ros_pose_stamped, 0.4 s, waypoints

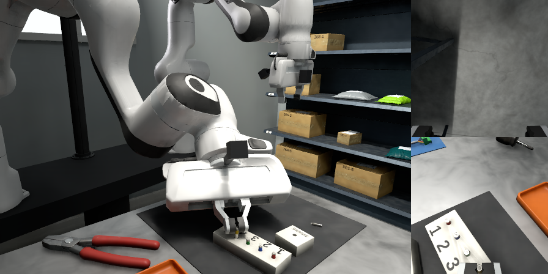R 742 -176 37, 65 -51 -56, -62 -79 0, 4. L 572 314 166, 0 0 -100, 0 100 0, 80. Camera 966 -485 270, -65 71 -26, 74 68 0
right_pose: {position: {x: 0.7421, y: -0.1756, z: 0.0367}, orientation: {x: 0.834, y: -0.288, z: 0.445, w: 0.152}}
right_gripper: {position: 0.0040}
left_pose: {position: {x: 0.5719, y: 0.3140, z: 0.1657}, orientation: {x: 0.000, y: -1.000, z: 0.000, w: 0.000}}
left_gripper: {position: 0.0800}

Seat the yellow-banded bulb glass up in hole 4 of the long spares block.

right_pose: {position: {x: 0.7420, y: -0.1754, z: 0.0331}, orientation: {x: 0.834, y: -0.288, z: 0.445, w: 0.152}}
right_gripper: {position: 0.0140}
left_pose: {position: {x: 0.5720, y: 0.3139, z: 0.1658}, orientation: {x: 0.000, y: -1.000, z: 0.000, w: 0.000}}
